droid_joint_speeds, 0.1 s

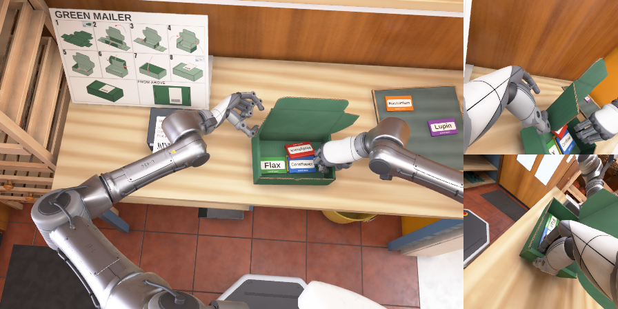R joints 44 48 -64 111 78 -53 -32, 522 -96 47, 0 0 -100, -5 100 0, 4, tips 16 37 134, 22 57 134, 6 58 134, -11 59 130. L joints 35 55 -59 107 66 -14 67, 620 106 140, -13 -88 -46, -99 12 6, 28, tips 15 -20 122, 16 -81 124, 7 -47 80, -11 -43 71. Torso joints 819. Base. Camera 128 144 1246, 33 3 -94, 7 -100 -1

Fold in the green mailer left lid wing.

[0.00, 0.00, 0.00, 0.00, 0.00, 0.00, 0.00, 1.00, 0.000, 0.000, 0.000, 0.000, 0.000, 0.000, 0.000, 0.000, 0.000, 0.000, 0.000, 0.000, 0.14, -0.12, -0.04, -0.07, 0.24, -0.33, 0.33, 0.76, -0.005, -0.012, 0.010, 0.000, 0.022, 0.004, 0.000, 0.000, 0.000, 0.000, 0.000, 0.000, 0.000, 0.000, 0.000, 0.00]
